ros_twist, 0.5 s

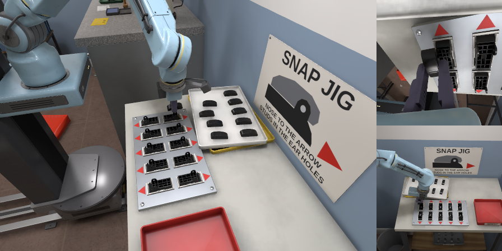R 497 -307 57, 0 19 -98, -1 -98 -19, 16. Camera 431 -810 442, 16 72 -68, 97 -23 -2

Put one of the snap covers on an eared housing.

twist: {linear: {x: -0.022, y: -0.017, z: -0.009}, angular: {x: 0.05, y: 0.00, z: 0.03}}
gripper: {position: 0.000}
